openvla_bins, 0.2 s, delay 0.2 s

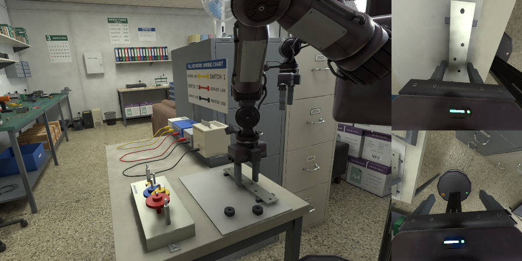R 358 -104 866, 6 96 27, 57 -26 78, 110. L 161 155 689, 6 96 27, 92 -16 36, 52. Base. Camera 372, -5 -96 -27

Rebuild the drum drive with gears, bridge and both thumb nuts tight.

128 128 128 128 128 128 255 128 128 128 129 128 129 27 128 128 128
